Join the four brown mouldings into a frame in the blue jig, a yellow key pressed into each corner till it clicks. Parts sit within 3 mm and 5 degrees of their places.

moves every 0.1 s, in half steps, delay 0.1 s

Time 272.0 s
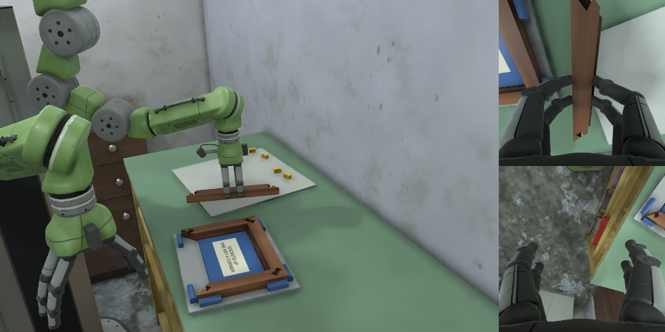C523 R435606387500600500573500569126t518426647i518574647m482574647r482426647e372558428 L481638524500600500493500600024t518520645i518480645m482480645r482520645e405584531

L475498439500538500500
L475498441498538499500
L475498441497538501500
L477498440499538502500
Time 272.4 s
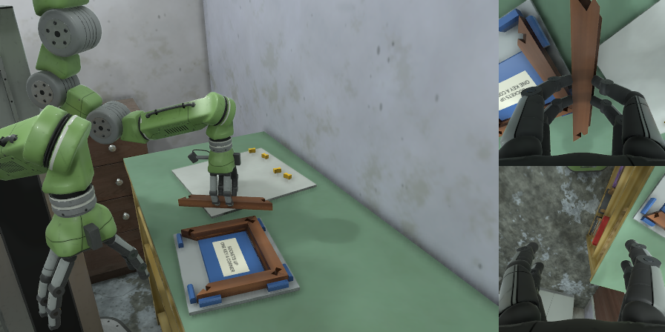C523 R435606387500600500573500569126t518426647i518574647m482574647r482426647e372558428 L476638510500600500524500597024t518520645i518480645m482480645r482520645e401585529

L477498440500538500500
L477498442500538500500
L477496442498538499500
L477498442498538499500
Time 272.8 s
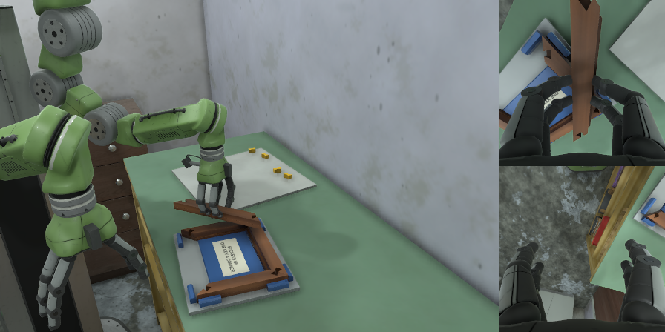C523 R435606387500600500573500569126t518426647i518574647m482574647r482426647e372558428 L472638499500600501547499588024t518520645i518480645m482480645r482520645e401585527

L475498441498538499500
L475498441499538502500
L477498440499538502500
L477498440500538500500
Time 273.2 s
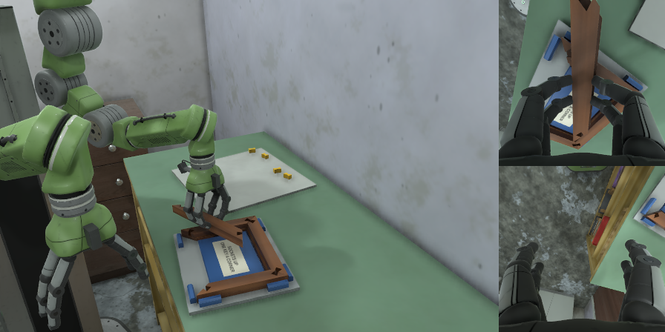C523 R435606387500600500573500569126t518426647i518574647m482574647r482426647e371558428 L467638485500600500573500569024t518520645i518480645m482480645r482520645e402585524

L477498442498538499500
L477496442498538499500
L477498446500536500500
L480498451500532500500
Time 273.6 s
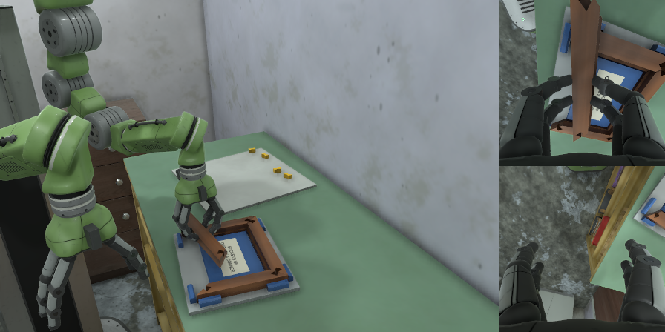C523 R435606387500600500573500569126t518426647i518574647m482574647r482426647e371558428 L463638473500600500587500549024t518520645i518480645m482480645r482520645e403585521

L483504461498526499500
L486510470498520499500
L492512480498512499500
L493510489499506502500
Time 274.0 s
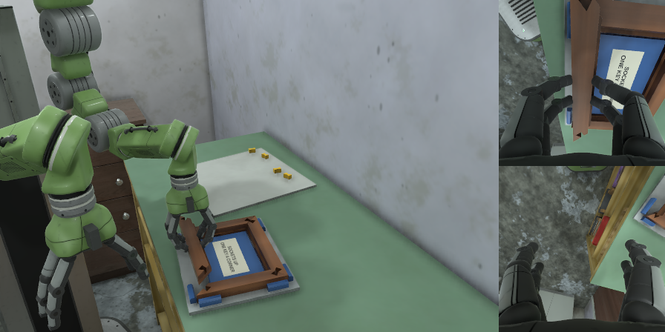C523 R435606387500600500573500569126t518426647i518574647m482574647r482426647e371558428 L460640464500600500596500529024t518520645i518480645m482480645r482520645e404586517

L496504494
L498500499500502500500
hold
L497498501
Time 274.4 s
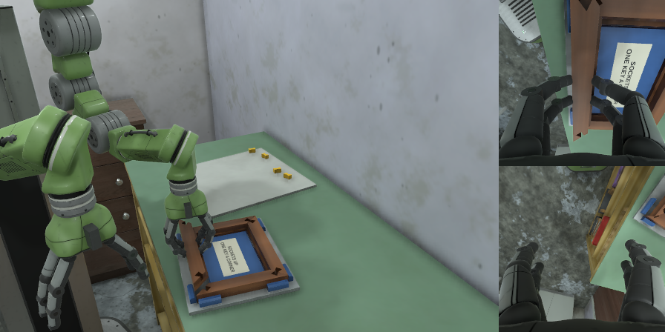C523 R435606387500600500573500569126t518426647i518574647m482574647r482426647e371558428 L459641463500600500596500527024t518520645i518480645m482480645r482520645e404586516

hold
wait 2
L498506499
L498512499
L497514501
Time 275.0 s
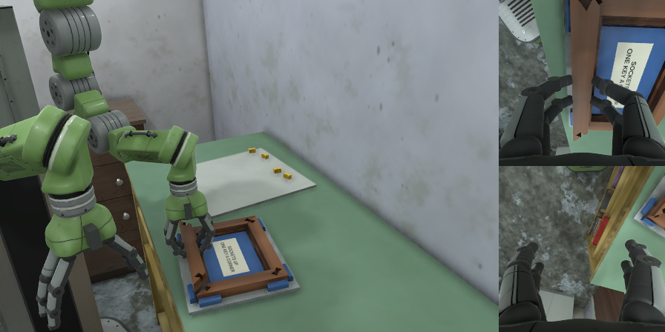C523 R435606387500600500573500569126t518426647i518574647m482574647r482426647e371558428 L459642463500600500596500527024t518520645i518480645m482480645r482520645e404587516

L499512502
L499512502
L502510501498500499500
L502510501
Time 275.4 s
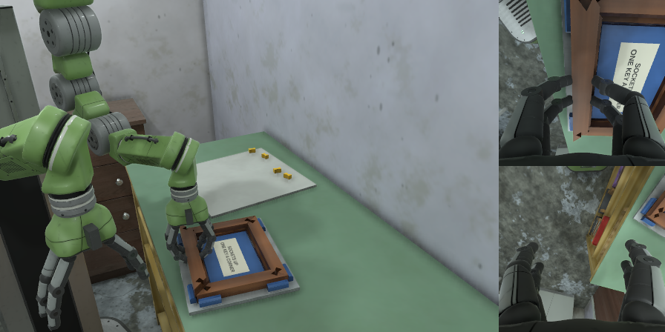C523 R435606387500600500573500569126t518426647i518574647m482574647r482426647e371558428 L460645463500600500596500527024t518520645i518480645m482480645r482520645e404588517

L499510502
L499510502
L497510501
L497508501
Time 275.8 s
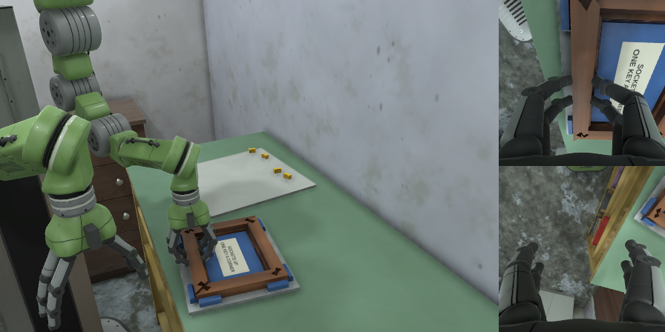C523 R435606387500600500573500569126t518426647i518574647m482574647r482426647e371558428 L460648463500600500596500527024t518520645i518480645m482480645r482520645e404589517

L497506501t500480491i500530485m500531485r500469485
Lt500493498i500511497m500511497r500489497
L497500501t500501500i500500501m500500501r500500501
Lt500501500i500499500m500499500r500501500
Lt500501500i500499500m500499500r500501500
Lt500502499i500498499m500498499r500501499
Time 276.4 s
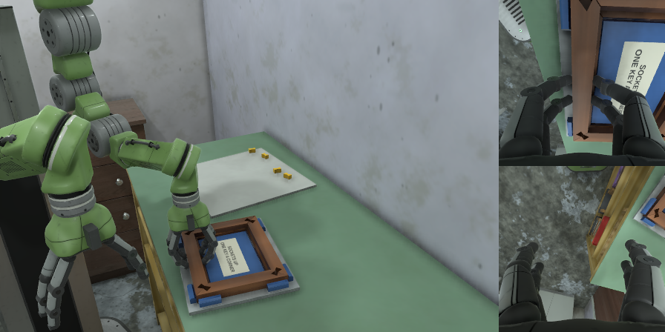C523 R435606387500600500573500569126t518426647i518574647m482574647r482426647e371558428 L460649463500600499596500527028t518523645i518478646m482478646r482522646e404589517

Lt500503500i500497500m500497500r500502500
Lr500502500
Lt500501500i500497500m500498500r500503500
Lt500501501i500497501m500497501r500503501
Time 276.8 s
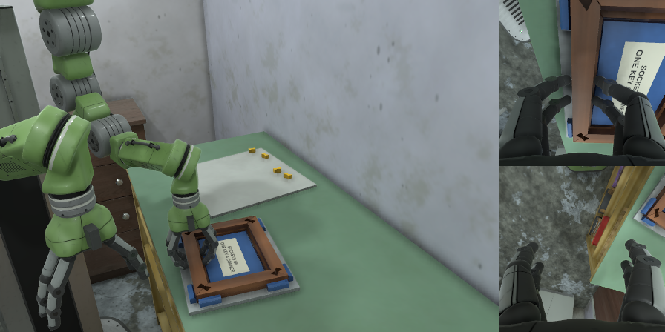C523 R435606387500600500573500569126t518426647i518574647m482574647r482426647e371558428 L460649463500600500596500527034t518525645i518475646m482475646r482525646e404589517

Lt500502501i500497501r500503501
Lt500502501
Lm500498500r500502500
Lt500501500i500499500
L498492499r500501500
L497484501
L497476501
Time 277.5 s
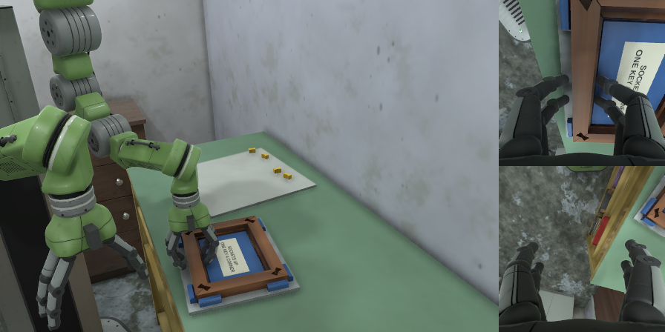C523 R435606387500600500573500569126t518426647i518574647m482574647r482426647e371558428 L460649463500600499596500527040t518528646i518472647m482472646r482528646e404589517

L499470504t500498500i500503500m500502500r500498500
Re503496499 L505464516t500493500i500508500m500508500r500492500e503496503
L511464537500498500500t500498501i500501500m500502500r500498500
L516468560500496500500t500492498i500513496m500513496r500487496
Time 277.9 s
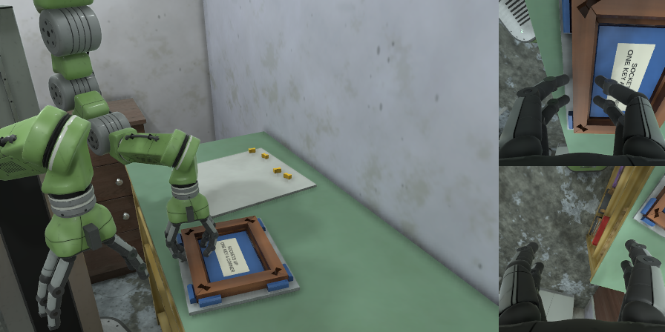C523 R435606387500600500573500569126t518426647i518574647m482574647r482426647e371558428 L461642465500600499596500527032t518524646i518476647m482476646r482524646e404588518

L523476577502494501500t500499500i500502500m500502500r500498500
L529486591502494501500t500496501i500503501m500503501r500497501
L532494601500492500500t500498501i500501502m500501502r500499502
L531500605500492500500t500499500i500502500m500502500r500498500
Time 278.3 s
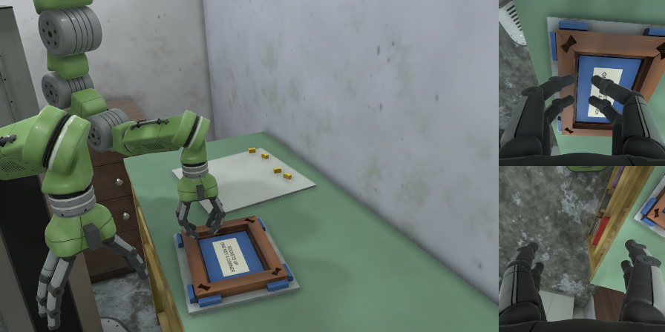C523 R435606387500600500573500569126t518426647i518574647m482574647r482426647e371558428 L466638479500600499595500531025t518521646i518480646m482480646r482520646e402587523

L531498605503494499500t500487495i500520492m500520493r500481493
L534498603503494499500t500498500i500501500m500501500r500499500
L533500605503492499500t500494498i500508497m500508497r500492497
L533500605503492499500t500505502i500491503m500492503r500508503
